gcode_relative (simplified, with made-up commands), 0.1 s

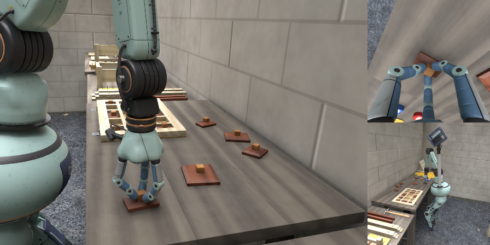R 221 -206 30, 0 0 -100, 99 14 0, 15, tips 0 -15 143, 15 6 144, -15 6 144. Base. Camera 125 -785 388, 29 90 -32, 96 -29 4

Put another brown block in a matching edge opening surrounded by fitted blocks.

G91 G1 X-0.4 Y0.2 Z6.6 A0.0 B0.0 C0.0 S0.6
